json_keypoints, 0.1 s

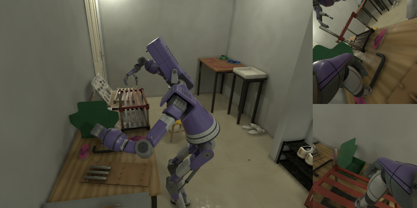R 473 -349 370, -8 28 -95, 95 32 1, 71, tips 15 4 125, 21 90 125, 4 90 125, -12 90 121. L 537 219 142, 32 -9 -94, 16 99 -4, 30, tips 15 -24 125, 21 -70 125, 4 -69 125, -12 -70 121. Base. Camera 43 1238 955, 12 -89 -43, -99 -13 -1
{"right": {"points": [483.1, -383.4, 484.5, 430.0, -363.6, 369.4, 516.3, -334.8, 370.4], "thumb": [14.6, 3.6, 124.6], "index": [20.9, 89.5, 125.4], "middle": [4.0, 89.6, 125.4], "ring": [-12.4, 90.1, 121.3]}, "left": {"points": [497.6, 229.0, 254.8, 540.4, 243.6, 140.8, 532.6, 193.9, 142.6], "thumb": [14.7, -24.1, 124.8], "index": [20.9, -69.6, 124.9], "middle": [3.9, -69.3, 125.2], "ring": [-12.4, -70.0, 121.2]}, "base": [0.0, 0.0, 0.000]}

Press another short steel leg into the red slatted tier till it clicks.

{"right": {"points": [483.1, -383.7, 484.2, 429.9, -363.8, 369.1, 516.2, -335.1, 370.2], "thumb": [14.6, 3.1, 124.6], "middle": [3.7, 90.2, 125.4], "ring": [-12.2, 90.4, 121.3]}, "left": {"points": [517.2, 261.7, 239.9, 541.4, 282.9, 121.5, 538.1, 232.3, 122.7], "thumb": [14.9, -24.2, 124.8], "index": [20.8, -69.6, 124.9], "middle": [3.7, -69.0, 124.7], "ring": [-12.4, -70.0, 121.1]}, "base": [0.0, -0.2, 0.000]}
